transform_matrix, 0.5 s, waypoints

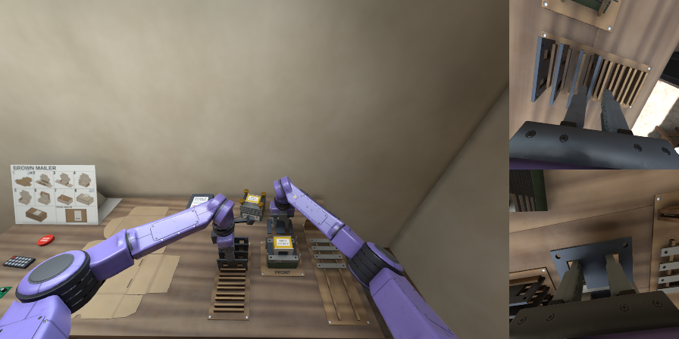R 621 -207 933, 0 0 -100, -17 -99 0, 38. L 501 13 967, -9 -7 -99, -99 6 9, 26. Base. Camera 139 -15 1565, 82 -13 -56, -16 -99 0
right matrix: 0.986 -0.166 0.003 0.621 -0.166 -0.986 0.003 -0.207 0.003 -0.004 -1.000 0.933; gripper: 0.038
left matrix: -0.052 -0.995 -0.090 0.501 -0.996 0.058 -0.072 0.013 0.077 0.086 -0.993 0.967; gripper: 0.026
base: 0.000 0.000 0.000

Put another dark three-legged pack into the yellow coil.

right matrix: 0.985 -0.171 0.002 0.619 -0.171 -0.985 0.003 -0.207 0.002 -0.003 -1.000 0.923; gripper: 0.000
left matrix: -0.171 -0.985 -0.001 0.502 -0.985 0.171 -0.001 0.012 0.001 0.001 -1.000 0.959
